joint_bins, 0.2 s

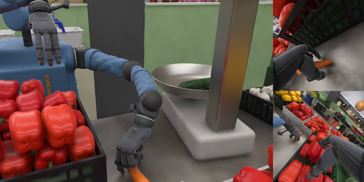R joints 142 -2 -83 70 -90 98 -107, 522 83 350, 0 0 -100, 100 0 0, 96, tips 17 -13 122, 29 106 124, 6 107 125, -18 107 121. L joints 99 34 -88 50 115 -61 -61, 732 267 20, 13 6 -99, -40 92 0, 30, tips 17 -14 123, 26 -78 125, 6 -44 75, -13 -40 67. Torso joints 217. Camera 1280 54 517, -85 36 -37, 39 92 0

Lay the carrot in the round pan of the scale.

128 128 128 128 128 128 128 255 128 128 128 128 128 128 128 128 128 128 128 128 128 128 128 128 128 128 128 71 128 125 128 127 131 128 128 128 128 128 128 128 128
